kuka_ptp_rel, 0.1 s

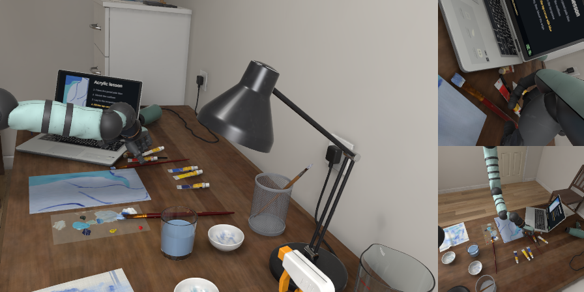R joints 29 23 67 -59 -43 -37, 569 -105 23, 40 -19 -90, 51 86 5, 9, tips 15 30 109, 22 63 110, 5 43 74, -11 40 66, -27 37 60. Torso joints 285. Base. Camera -164 -1015 547, 72 59 -36, 66 -74 11

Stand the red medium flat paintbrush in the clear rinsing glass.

PTP_REL {A1 -0.47, A2 2.69, A3 -5.20, A4 0.29, A5 -0.19, A6 0.10}
GRIP(8.2)
